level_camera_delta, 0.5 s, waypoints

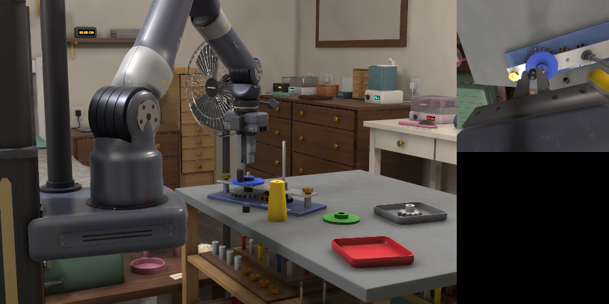R 45 282 1686, 0 100 0, 75 0 -66, 17. Base. Camera 389, 0 16 99, 100 1 0

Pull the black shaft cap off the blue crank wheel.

R480560605500500500484 B500500500
